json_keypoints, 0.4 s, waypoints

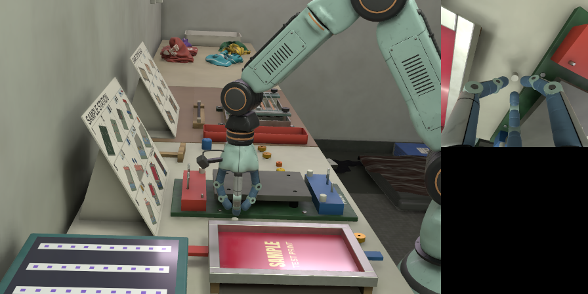R 374 -162 47, -1 0 -100, -8 -100 0, 25, tips 0 -21 146, 18 10 147, -18 10 147. Base. Camera 475 1034 561, -5 -95 -30, -100 3 5
{"arm": {"points": [374.6, -162.2, 167.4, 375.5, -139.3, 47.5, 372.0, -184.3, 47.4], "thumb": [0.0, -20.6, 146.3], "index": [18.1, 10.3, 146.9], "middle": [-17.7, 10.1, 146.7]}, "base": [0.0, 0.0, 0.000]}

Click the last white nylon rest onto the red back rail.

{"arm": {"points": [375.6, -162.5, 148.3, 376.6, -139.6, 28.3, 373.2, -184.4, 28.2], "thumb": [0.0, -20.4, 146.2], "index": [18.0, 10.2, 147.0], "middle": [-17.6, 10.1, 146.7]}}
